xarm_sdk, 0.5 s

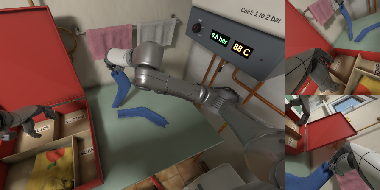R 640 5 307, 60 8 -80, 38 85 37, 0, tips 19 50 131, 24 59 135, 6 59 135, -11 54 132. L 497 322 162, 5 -2 -100, -92 38 -6, 69, tips 12 -9 134, 25 -93 135, 7 -93 135, -11 -94 131. Base. Head -12 46. Camera 134 -14 647, 68 -14 -72, -20 -98 0
right.set_servo_cartesian([639.6, 5.3, 307.4, 155.4, 28.8, 143.7])
right.set_gripper_position(0)
right.move_thumb(18.8, 50.4, 131.4)
right.move_index(24.4, 59.1, 135.2)
right.move_middle(5.7, 59.4, 134.9)
right.move_ring(-11.0, 54.1, 131.7)
left.set_servo_cartesian([496.8, 321.9, 161.7, -176.8, 0.2, -112.4])
left.set_gripper_position(562)
left.move_thumb(11.7, -8.6, 133.9)
left.move_index(25.0, -93.3, 135.5)
left.move_middle(6.6, -93.5, 135.2)
left.move_ring(-11.4, -94.4, 131.4)
base.move(0.0, 0.0, 0.0)
head.move(-11.6, 45.9)

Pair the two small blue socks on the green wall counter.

right.set_servo_cartesian([644.5, 12.0, 298.5, 168.4, 30.0, 158.8])
right.set_gripper_position(1)
right.move_thumb(18.7, 62.1, 126.1)
right.move_index(22.4, 47.7, 130.6)
right.move_middle(6.1, 54.4, 132.5)
right.move_ring(-11.0, 54.0, 131.7)
left.set_servo_cartesian([496.6, 322.1, 161.7, -176.8, 0.2, -112.4])
left.set_gripper_position(565)
left.move_thumb(11.6, -9.2, 133.8)
left.move_index(25.1, -93.5, 135.5)
left.move_middle(6.5, -93.6, 135.2)
left.move_ring(-11.4, -94.6, 131.4)
base.move(-0.2, 0.1, 0.0)
